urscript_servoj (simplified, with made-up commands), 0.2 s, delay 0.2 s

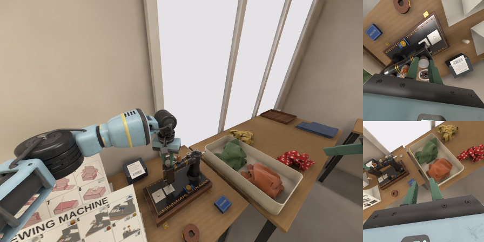R joints 132 96 -89 128 -86 77 22, 376 -409 1249, 66 17 -73, 24 -97 -1, 30. L joints 100 17 -90 76 -89 91 -132, 523 70 1052, 0 0 -100, 19 98 0, 25. Torso joints 510. Base. Camera 115 1 1465, 89 2 -45, 2 -100 0
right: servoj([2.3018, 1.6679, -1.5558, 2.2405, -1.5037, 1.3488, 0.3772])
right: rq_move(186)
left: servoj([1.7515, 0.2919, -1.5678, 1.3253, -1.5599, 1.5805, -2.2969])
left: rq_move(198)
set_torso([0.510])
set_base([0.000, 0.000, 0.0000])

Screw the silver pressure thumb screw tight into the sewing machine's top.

left: servoj([1.7483, 0.2877, -1.5637, 1.3213, -1.5624, 1.5898, -2.8778])
left: rq_move(163)
set_base([0.000, 0.000, -0.0001])
